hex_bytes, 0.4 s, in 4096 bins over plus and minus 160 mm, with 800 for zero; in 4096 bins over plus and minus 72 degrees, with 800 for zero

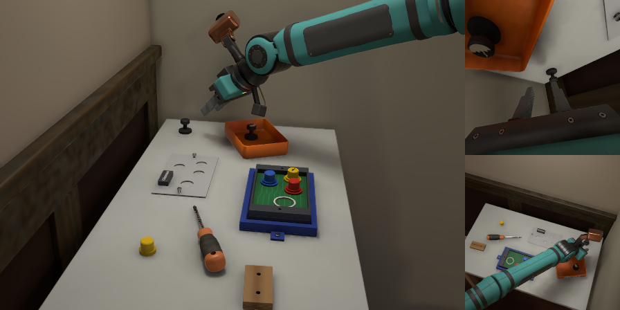R -38 398 1131, -55 70 45, -64 0 -77, 35. Camera 470, 1 42 91, 100 -3 0

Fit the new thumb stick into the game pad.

73D8EC9977EF7E57EFAEF
